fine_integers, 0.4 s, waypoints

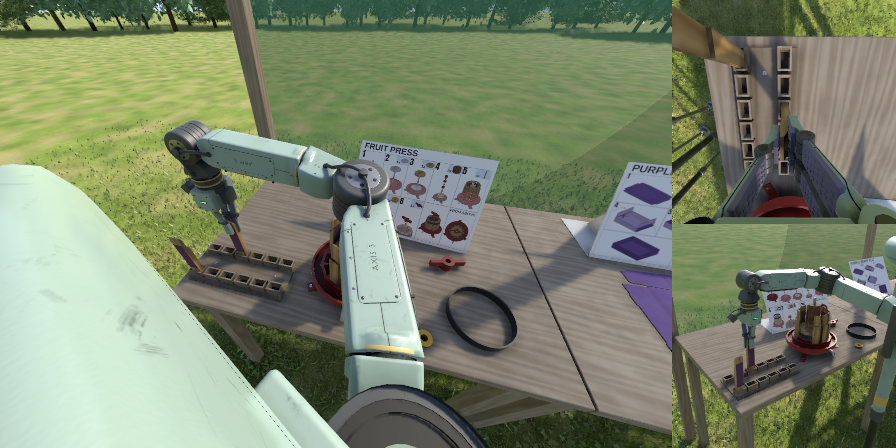R 386 562 907, 0 0 -100, 91 41 0, 7. Base. Camera 220 51 1352, 56 45 -69, 62 -78 0
38574,56235,90722,16980,26393,10,730,0,0,0

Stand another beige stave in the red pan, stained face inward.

39234,55134,95459,15946,27064,18,35,-3,2,0
